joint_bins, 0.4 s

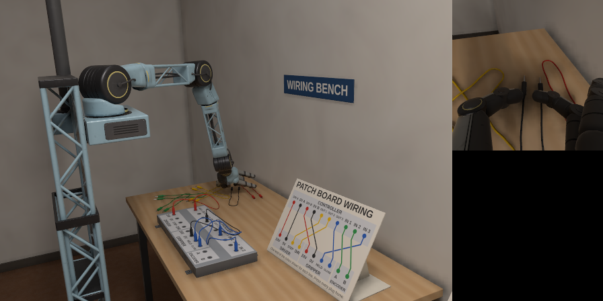R joints -30 85 -3 84 -31 -39 90, 738 462 32, 44 59 -68, 87 -48 14, 15, tips 0 -20 158, 30 122 159, 0 18 160, -30 121 160. Torso joints 826. Base. Camera -149 -1488 765, 39 89 -24, 91 -41 -5

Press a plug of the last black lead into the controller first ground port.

128 129 129 124 125 131 129 26 128 128 128 128 128 128 128 128 128 128 128 128 128 128 128 128
